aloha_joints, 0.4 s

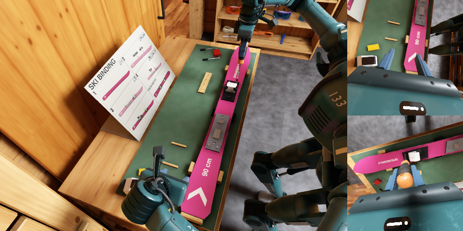R joints 105 57 -80 114 -72 108 -119, 382 -243 223, -1 0 -100, 1 100 0, 33. L joints 80 68 -68 86 -58 91 -71, 462 316 168, -2 -62 -79, -100 4 0, 56. Torso joints 360. Base. Camera 338 536 745, 28 -57 -77, -93 -36 -7
[1.389, 1.193, -1.179, 1.509, -1.013, 1.588, -1.235, 0.51, 1.838, 1.003, -1.397, 1.991, -1.254, 1.878, -2.082, 0.30, 0.360, 0.000, 0.000, 0.000]

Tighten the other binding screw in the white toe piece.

[1.389, 1.193, -1.179, 1.509, -1.014, 1.588, -1.235, 0.51, 1.832, 1.008, -1.399, 2.002, -1.258, 1.871, -2.070, 0.00, 0.360, 0.000, 0.000, 0.000]
